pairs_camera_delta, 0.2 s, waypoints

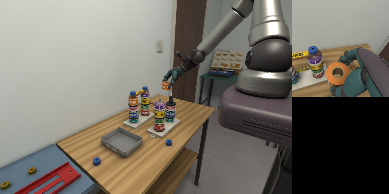R 130 -77 910, -46 87 17, -30 -34 89, 49, tips 14 15 124, 24 79 125, 6 79 125, -10 42 56, -22 42 51. Base. Camera 1283, 0 -94 -35

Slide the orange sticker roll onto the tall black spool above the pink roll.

position x=+15 y=+1 z=-46 rotation rx=+0.0 ry=-3.3 rz=-1.2 grip=-14 thumb thumb_x=+1 thumb_y=+15 thumb_z=-2 index index_x=-1 index_y=-8 index_z=-1 middle middle_x=+0 middle_y=-8 middle_z=-2 ring ring_x=+0 ring_y=+0 ring_z=+1 little little_x=+0 little_y=+0 little_z=+0
